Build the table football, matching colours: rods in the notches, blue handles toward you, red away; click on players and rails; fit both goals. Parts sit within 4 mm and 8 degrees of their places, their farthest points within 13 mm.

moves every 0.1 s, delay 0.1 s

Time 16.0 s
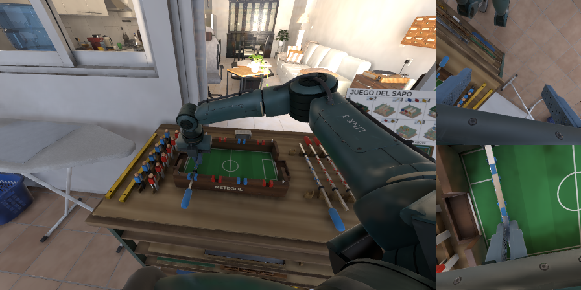C538 R480603360502598520599500489007e548529331 L423523260500600500407500463110e395482192 E478538

R500500500500500500519
hold
hold
hold
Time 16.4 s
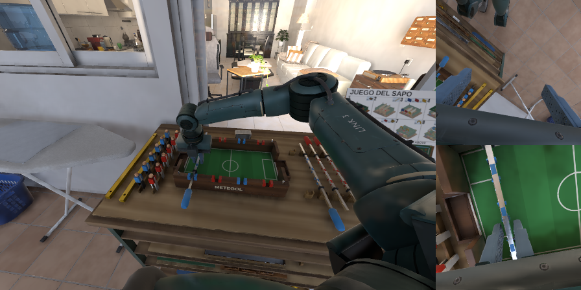C538 R480603360502598520599500489026e548529331 L423523260500600500407500463110e395482192 E478538

R501494500
R503481499
R513473498
R530474496e532484496
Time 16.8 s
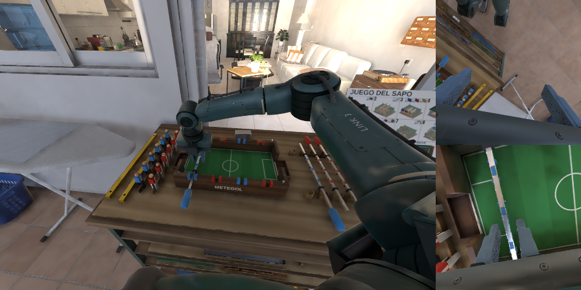C538 R481598359502598520599500489026e552526330 L423523260500600500407500463110e395482192 E478538

R544483495e545487493
R552494494e552494490
R554501494e553499487
R554502494500500500500e551502484
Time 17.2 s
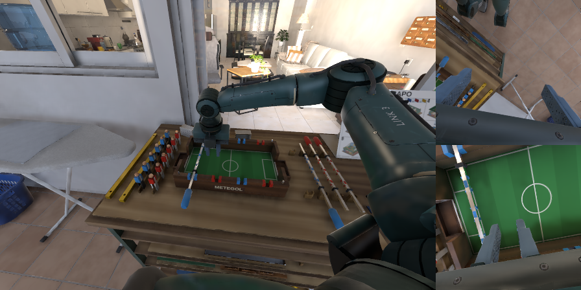C538 R500592357502598520599500489026e573523326 L423523260500600500407500463110e395482192 E478538

R555502494e550505480
R555502494e549507476
R555502494e546509473
R555502494
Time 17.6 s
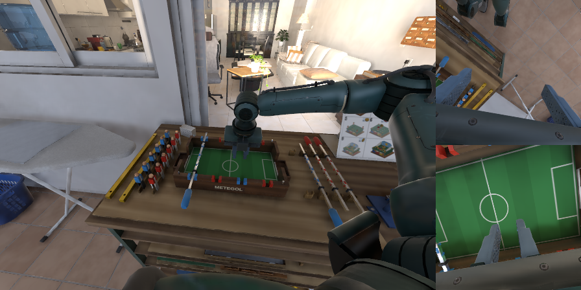C538 R527593354502598520599501489026e595526316 L423523260500600500407500463110e395482192 E478538

R555502494
R555502494
R555502494
R555502494
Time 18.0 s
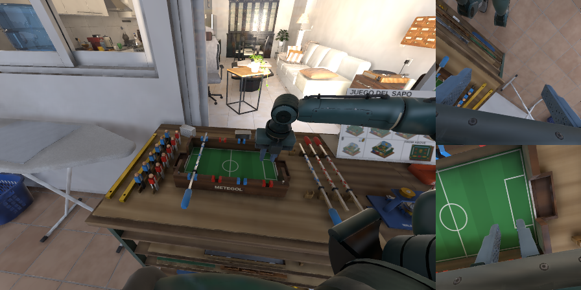C538 R548594352501598520599501489026e613533299 L423523260500600500407500463110e395482192 E478538

R555502493
R554502494500500499500
R554502494
R552504494e513519462
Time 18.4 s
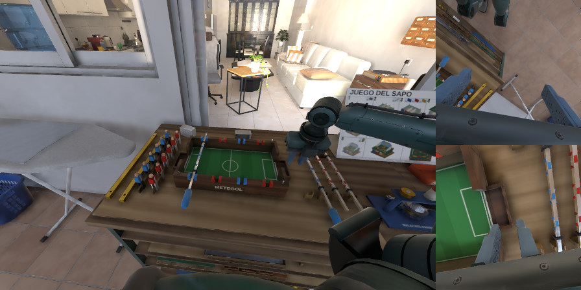C538 R572595349501598521599501489026e623542281 L423523260500600500407500463110e395482192 E478538

R544507495e508517470
R529511497e504512481
R515511498
R506506500
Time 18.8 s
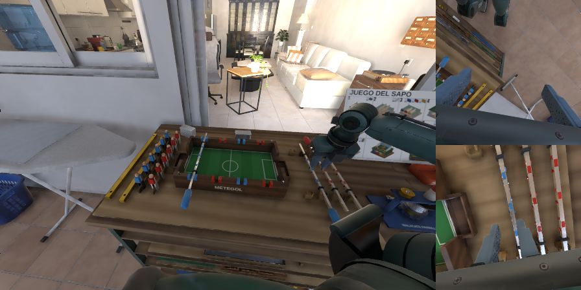C538 R588599348502598520599501489026e625548271 L423523260500600500407500463110e395482192 E478538

hold
hold
hold
R499512500
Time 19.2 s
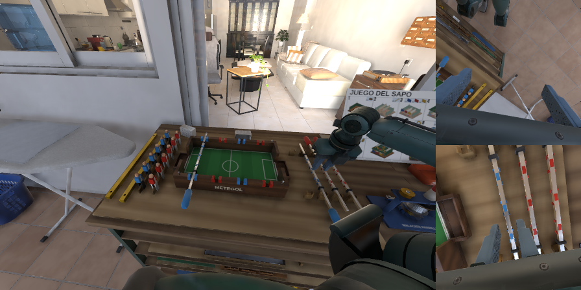C538 R589600348502598521599500489026e625548271 L423523260500600500407500463110e395482192 E478538

R498524500
R499527500
R500522500
R500512500
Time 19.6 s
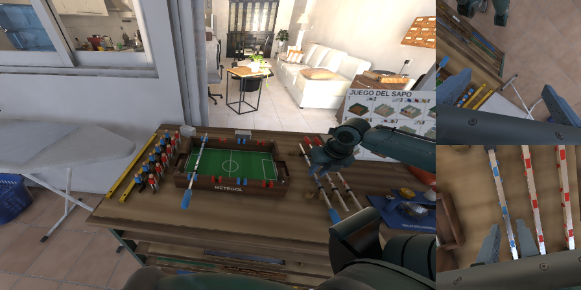C538 R588610348502598520599500489026e625547272 L423523260500600500407500463110e395482192 E478538

hold
R500500500
hold
R500500500500500500474
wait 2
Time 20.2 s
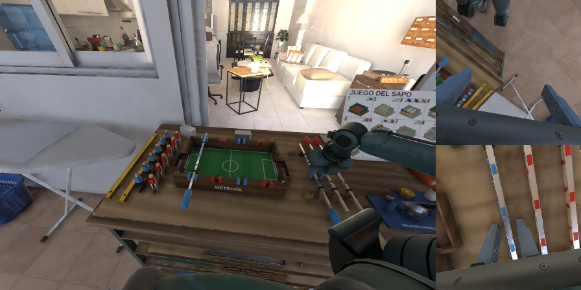C538 R588611348502598520599500489019e625547272 L423523260500600500407500463110e395482192 E478538

hold
hold
hold
R500498500
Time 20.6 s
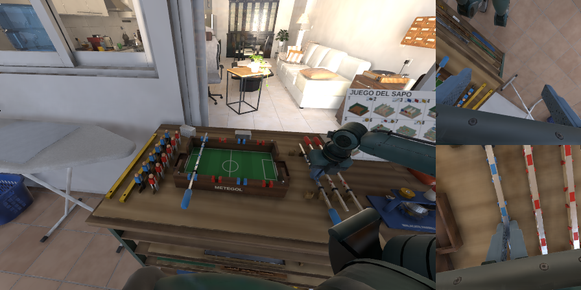C538 R588611348502598520599500489007e625547272 L423523260500600500407500463110e395482192 E478538

R499488500
R496476500
R487467502
R476464503
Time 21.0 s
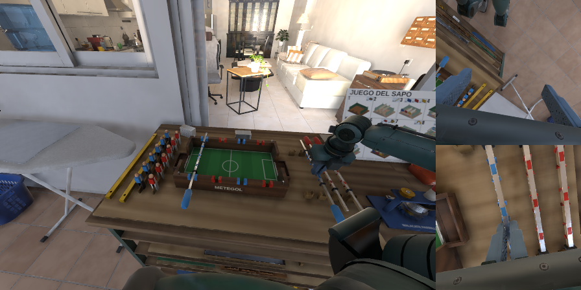C538 R586602348502598521599500489007e625546273 L423523260500600500407500463110e395482192 E478538

R462474505
R452487506
R447496506
R446500506
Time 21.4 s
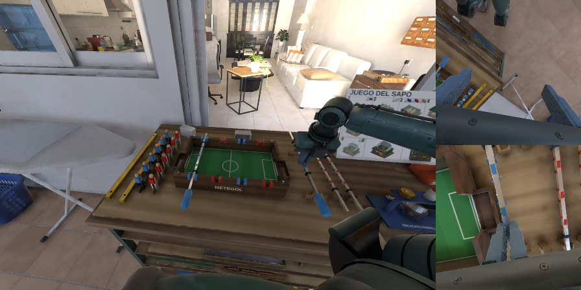C538 R567594350503598521599500489007e620539287 L423523260500600500407500463110e395482192 E478538

R447502506
R447502506e470477541
R447501506e466478540
R448500506e463482537
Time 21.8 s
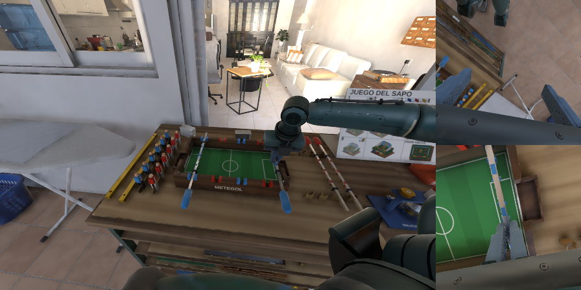C538 R544595353503598521599500489007e607530305 L423523260500600500407500463110e395482192 E478538

R449503505500500501500
R453503505
R463505504
R475506503
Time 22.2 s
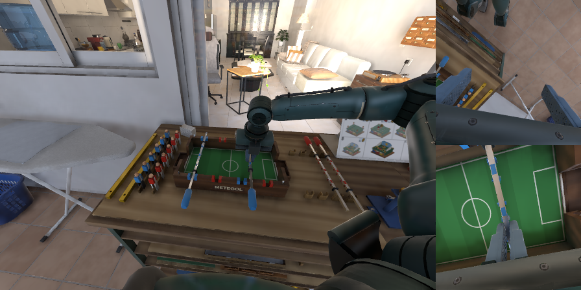C538 R524596355502598521599500489007e591526318 L423523260500600500407500463110e395482192 E478538

R488505501
hold
hold
hold
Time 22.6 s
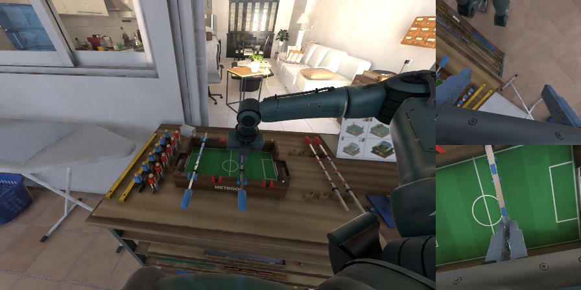C538 R521598355502598521599500489007e588526320 L423523260500600500407500463110e395482192 E478538

R501501500
R502503500499500500500
R502507500
R501510500
R500511500
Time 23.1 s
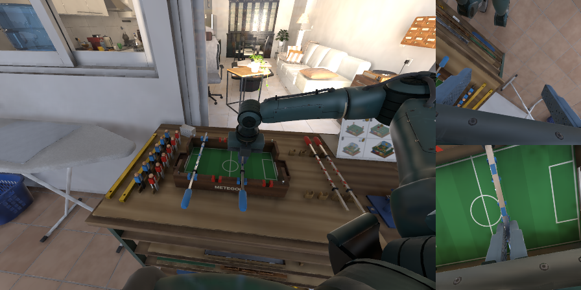C538 R521600355502598520599500489007e588527320 L423523260500600500407500463110e395482192 E478538

R499510500
R500506500
hold
hold
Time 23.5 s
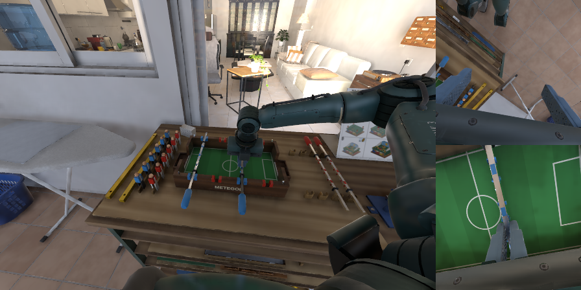C538 R521603355502598520599500489007e588528320 L423523260500600500407500463110e395482192 E478538

hold
R500500500500500500519
hold
hold
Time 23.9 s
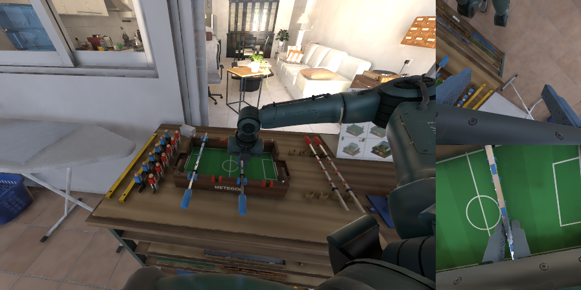C538 R521603355502598520599500489021e588528320 L423523260500600500407500463110e395482192 E478538

hold
R501494500
R504484500e504491496
R514477501
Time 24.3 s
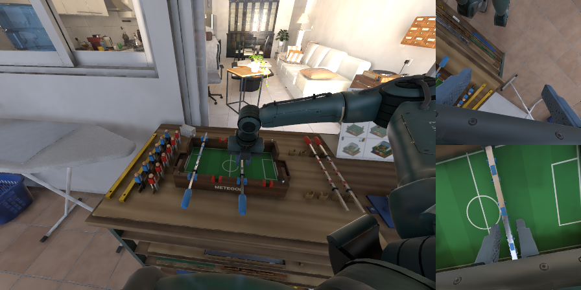C538 R522600355502598520599500489026e589527319 L423523260500600500407500463110e395482192 E478538

R529477501
R542484502
R548494503
R550502503
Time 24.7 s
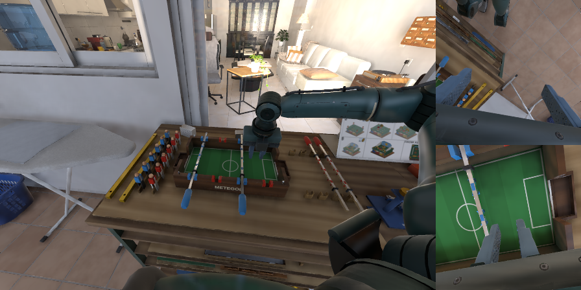C538 R538593356501598520599501489026e602528310 L423523260500600500407500463110e395482192 E478538

R551505503
R551505503
R550504504
R550505504
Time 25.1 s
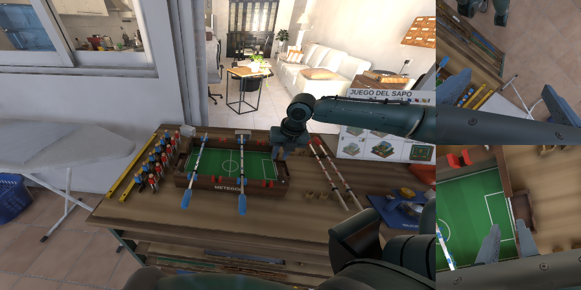C538 R560595358501598520599501489026e615535296 L423523260500600500407500463110e395482192 E478538

R551505503
R551505503
R550505503
R549505502
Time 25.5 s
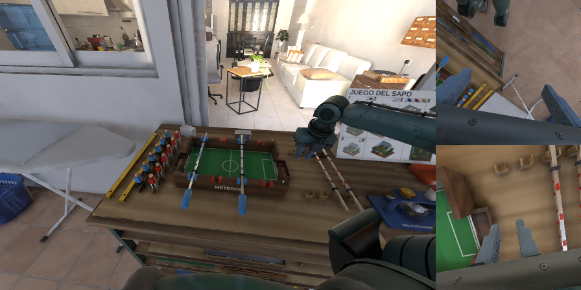C538 R582598359501598520599501489026e621541284 L423523260500600500407500463110e395482192 E478538

R547504502500500499500e506510482
R540504502e504509487
R530503502e502506492
R518502502
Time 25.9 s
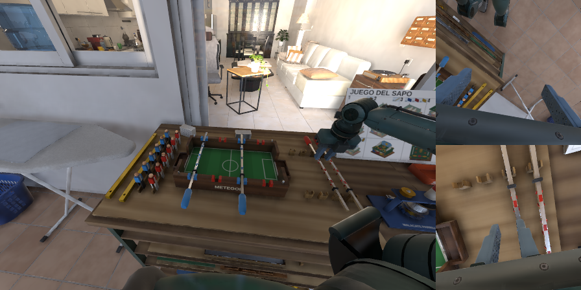C538 R599599360502598520599501489026e623544278 L423523260500600500407500463110e395482192 E478538

R507501501
hold
hold
R500512500
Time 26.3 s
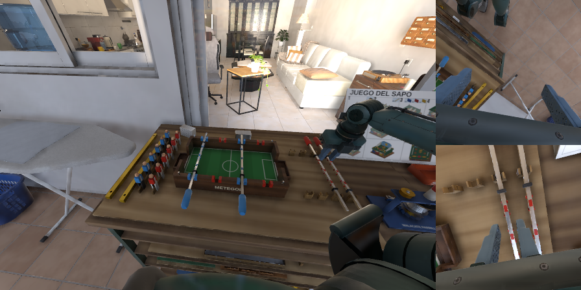C538 R601600360502598520599500489026e624545278 L423523260500600500407500463110e395482192 E478538

R500524500
R500526500
R500521500
R499512500
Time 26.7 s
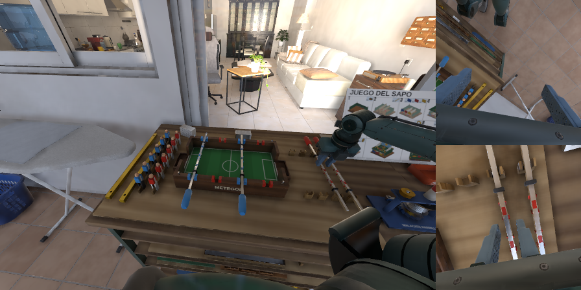C538 R601610360502598520599500489026e623544279 L423523260500600500407500463110e395482192 E478538

hold
R500500500
hold
R500500500500501500474
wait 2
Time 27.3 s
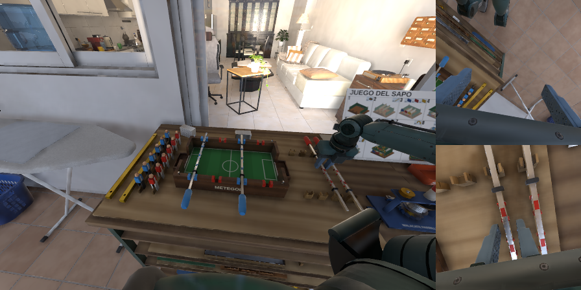C538 R601611360502598520599500488026e623544279 L423523260500600500407500463110e395482192 E478538

hold
hold
hold
hold
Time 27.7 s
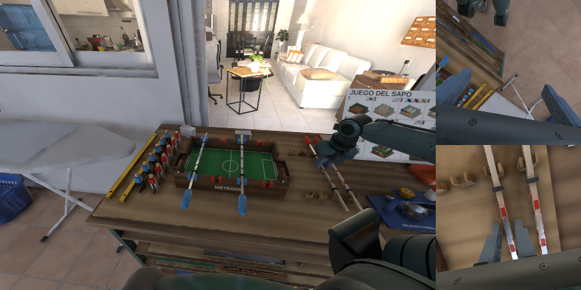C538 R601611360502598520599500488012e623544279 L423523260500600500407500463110e395482192 E478538

hold
hold
hold
R500498500
R499488500
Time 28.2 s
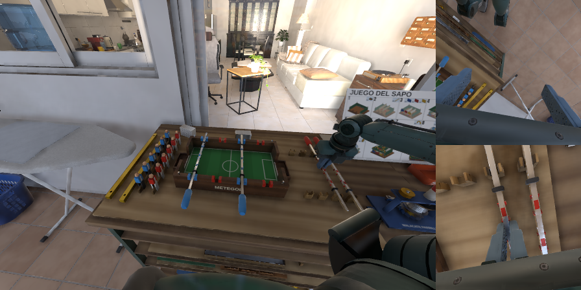C538 R601611360502598520599500488007e623544279 L423523260500600500407500463110e395482192 E478538

R497477501
R488467502
R477464503
R464473504
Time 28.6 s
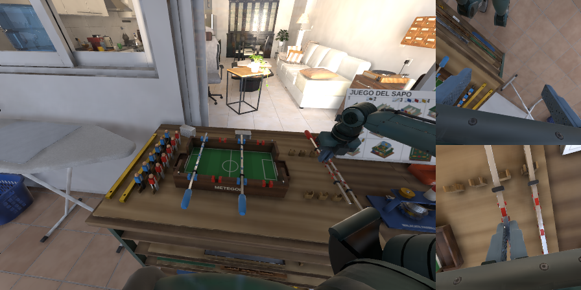C538 R594596361502598520599500488007e623543280 L423523260500600500407500463110e395482192 E478538

R454486505
R449496506
R448500507
R448501506
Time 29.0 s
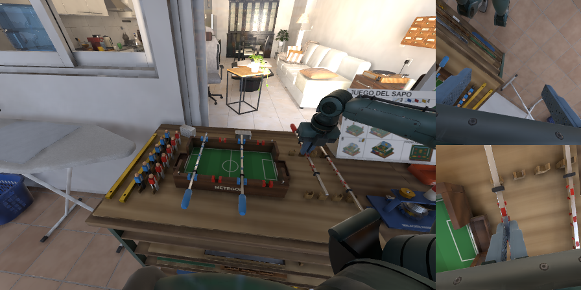C538 R575595363503598520599500488007e618537292 L423523260500600500407500463110e395482192 E478538

R448500506e479482530
R448500506e475482532
R448500507e472485532
R448502506e468488532
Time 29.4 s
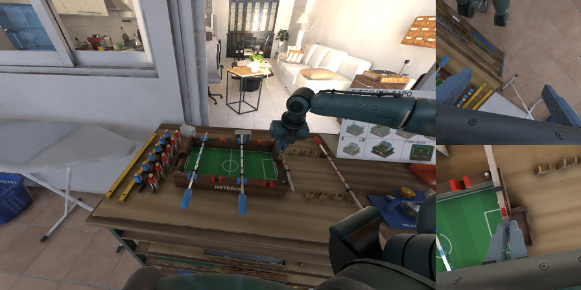C538 R552595366503598520599499488007e607530306 L423523260500600500407500463110e395482192 E478538

R448501506e467489529
R448501506e465491527
R448500506e461492526
R448500506e460492523
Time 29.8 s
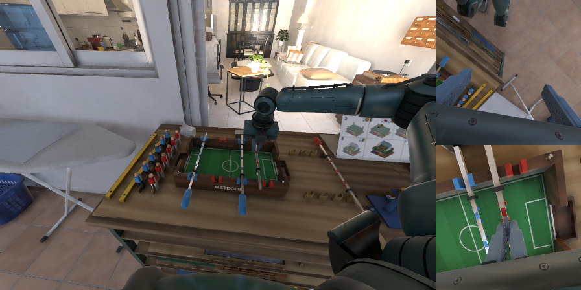C538 R527595369503598520599500488007e590526319 L423523260500600500407500463110e395482192 E478538

R448500506e458495521
R450502505e458498518
R454503505e460500514
R465505504e468502510
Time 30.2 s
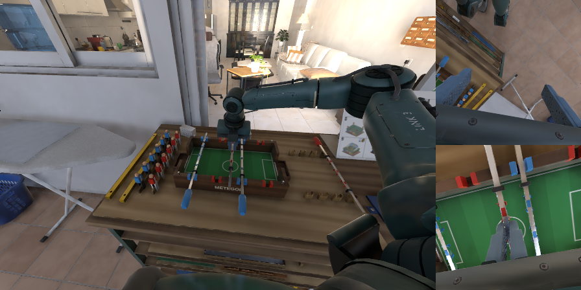C538 R508596371503598519599499488007e571525327 L423523260500600500407500463110e395482192 E478538

R477506503501500501500
R489504502
hold
R500500500
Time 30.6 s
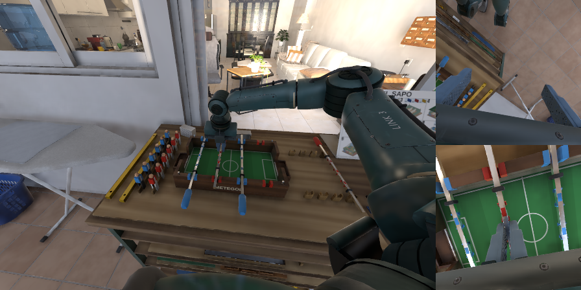C538 R502598371502598520599500488007e566526328 L423523260500600500407500463110e395482192 E478538

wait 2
R500500499500499500500
R500502499
R500507499
R501511500
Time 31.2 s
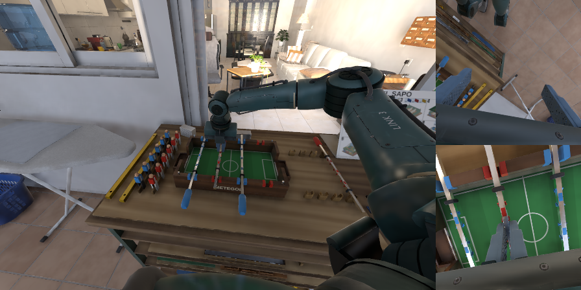C538 R501599371502598520599501489007e566527329 L423523260500600500407500463110e395482192 E478538

R500512500
R500510500
R500506500
hold
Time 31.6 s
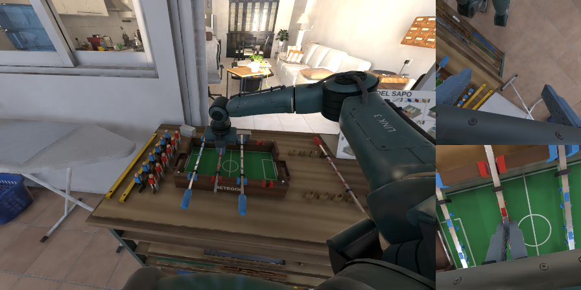C538 R502603371502598520599501489007e566529329 L423523260500600500407500463110e395482192 E478538

hold
R500500500500500499519
hold
hold
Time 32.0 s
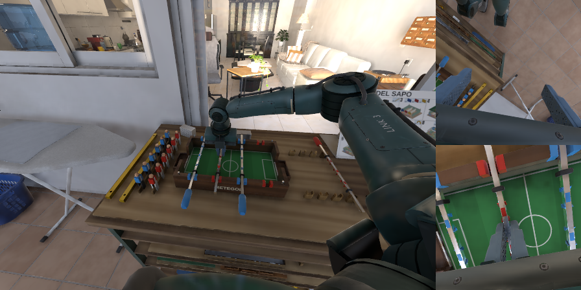C538 R502604371502598520599500489022e565529329 L423523260500600500407500463110e395482192 E478538

hold
R501498500
R503488499
R508476499
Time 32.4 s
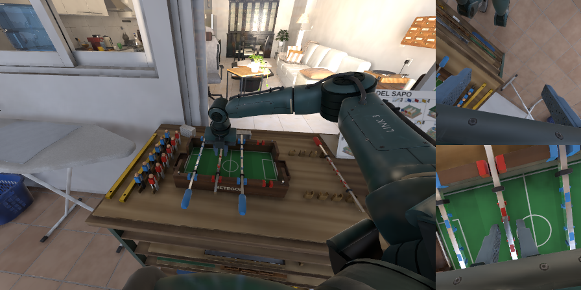C538 R502603371503598520599500489026e566528329 L423523260500600500407500463110e395482192 E478538

R523473497e525486491
R539477495e538488486
R550488494e545495482
R554498494
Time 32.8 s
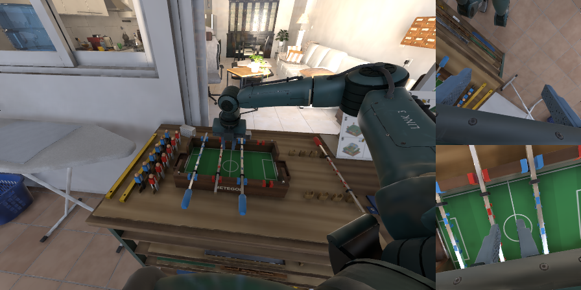C538 R514592369502598520599500489026e581523323 L423523260500600500407500463110e395482192 E478538

R554502494
R554503495500500500500
R555504494
R555503494
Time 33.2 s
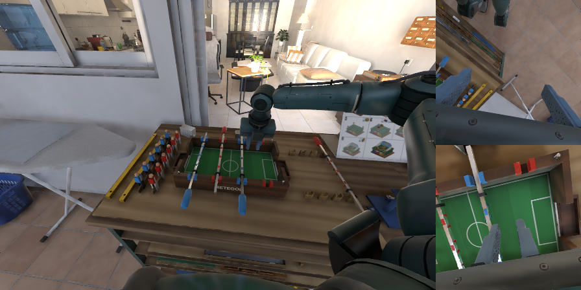C538 R538593367502598520599500489026e600528312 L423523260500600500407500463110e395482192 E478538

R554503494
R554503494
R555503494
R555503494
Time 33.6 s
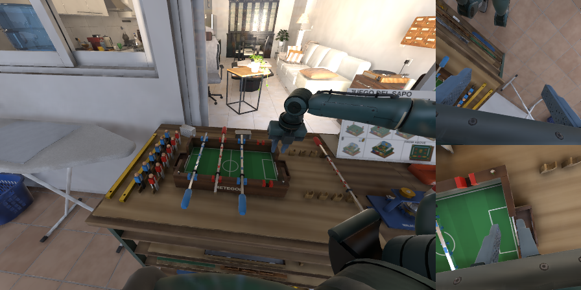C538 R562595364502598520599501489026e614535297 L423523260500600500407500463110e395482192 E478538

R554503494
R554503494
R555503494
R555503494e510515471
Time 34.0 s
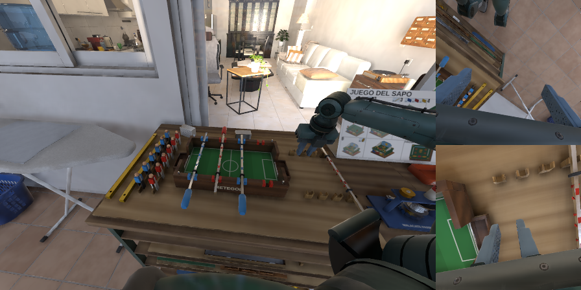C538 R585596362502598520599501489026e622541283 L423523260500600500407500463110e395482192 E478538

R553504494e508515476
R549505495e506511479
R538507495500500499500e503509487
R525507497e502504492
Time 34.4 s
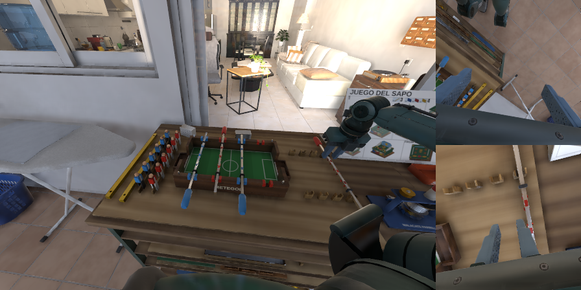C538 R607598359501598520599501489026e624546274 L423523260500600500407500463110e395482192 E478538

R513505499e501502496
hold
hold
hold
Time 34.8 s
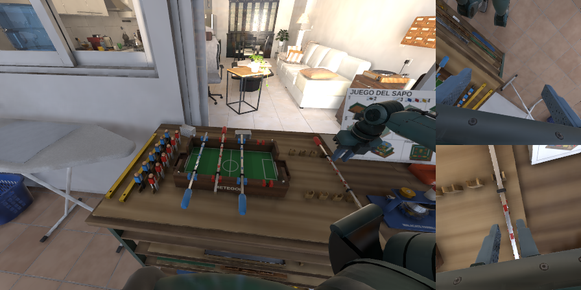C538 R612599359502598521599500489026e625547273 L423523260500600500407500463110e395482192 E478538

R499512501
R499524501
R499527500
R499522500
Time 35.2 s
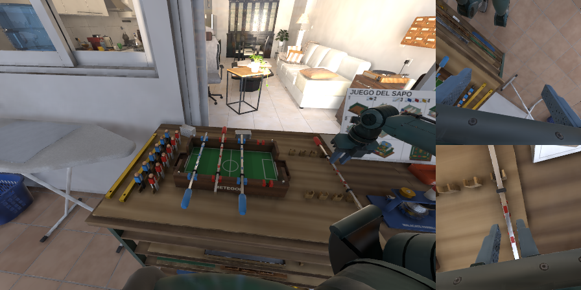C538 R612606359502598520599500489026e624546274 L423523260500600500407500463110e395482192 E478538

R500512500
R500503500
hold
hold
R500500500500500500474
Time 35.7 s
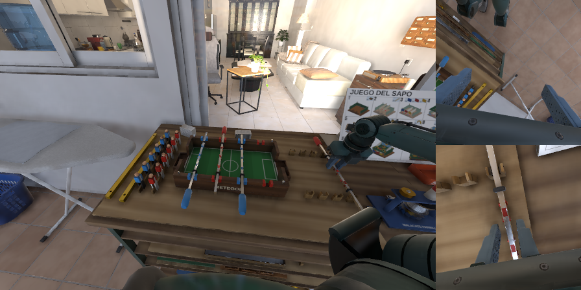C538 R612611359502598521599500489026e624546275 L423523260500600500407500463110e395482192 E478538

hold
hold
hold
hold
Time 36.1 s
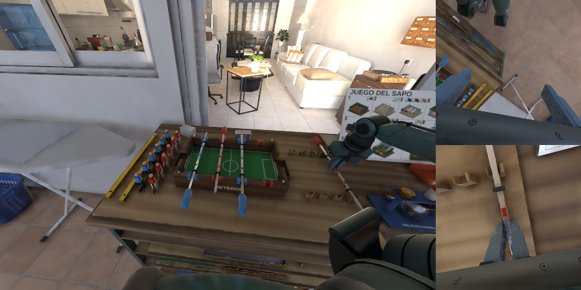C538 R612611359502598521599500489008e624546275 L423523260500600500407500463110e395482192 E478538

hold
R500498500
R499488500
R496477501
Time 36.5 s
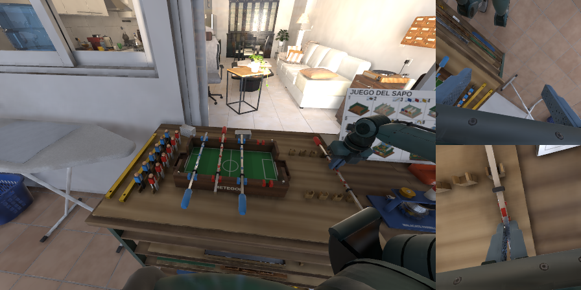C538 R612609359502598520599500489007e624546274 L423523260500600500407500463110e395482192 E478538

R481474503
R465477504
R454483506500500500500
R449490506
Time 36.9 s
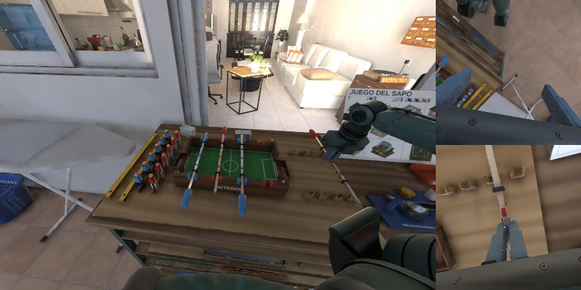C538 R599599361502598520599500489007e623543279 L423523260500600500407500463110e395482192 E478538

R446494506500500501500
R446495506
R446494506
R446494506e481482531
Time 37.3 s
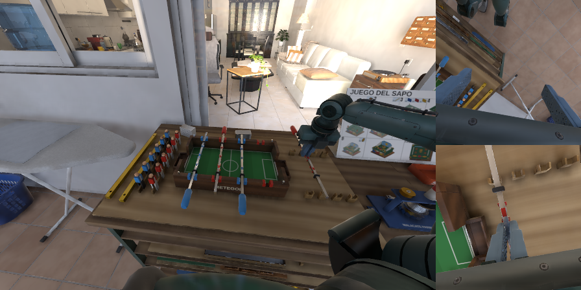C538 R575596363502598520599500489007e618538291 L423523260500600500407500463110e395482192 E478538

R446493507e478480533
R447493507e474479533
R449496505e473484531
R453498505e473489528
